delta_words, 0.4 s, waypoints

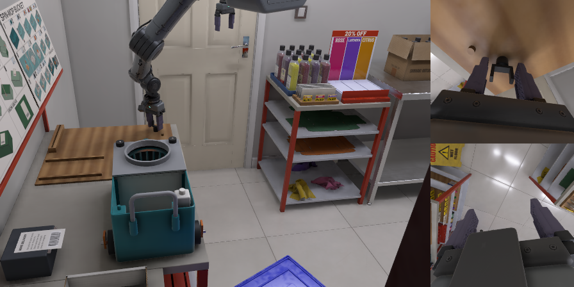R 64 407 2039, 0 100 0, 70 0 72, 94. L -245 759 1546, 5 99 8, -83 0 56, 46. Base. Camera 795, 2 48 88, 100 -4 0

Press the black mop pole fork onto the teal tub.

R right 0 L right 1 up 1 away 1 tipnear 5 tipleft 3
